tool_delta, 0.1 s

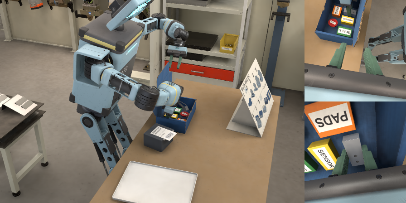R 89 1128 1671, -17 98 6, -33 0 -95, 30. L 135 922 1956, -22 71 -67, -95 1 32, 40. Base. Camera 1148, 0 51 86, 100 0 0

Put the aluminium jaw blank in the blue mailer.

R500500501500500500512 L500500500 B500500500
